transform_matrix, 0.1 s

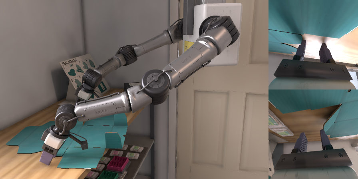R 661 -20 67, 45 -10 -89, 20 98 -1, 41. L 738 378 20, 46 -9 -88, 19 98 0, 43. Base. Camera 518 1241 483, -11 -96 -26, -99 12 -2
right matrix: -0.869 0.198 0.454 0.661 0.170 0.980 -0.101 -0.020 -0.465 -0.010 -0.885 0.067; gripper: 0.041
left matrix: -0.867 0.194 0.459 0.738 0.171 0.981 -0.090 0.378 -0.468 0.000 -0.884 0.020; gripper: 0.043
base: 0.000 0.000 0.000

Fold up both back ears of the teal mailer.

right matrix: -0.868 0.197 0.456 0.664 0.173 0.980 -0.093 0.006 -0.466 -0.002 -0.885 0.071; gripper: 0.044
left matrix: -0.867 0.194 0.459 0.738 0.171 0.981 -0.090 0.376 -0.468 0.000 -0.884 0.017; gripper: 0.044
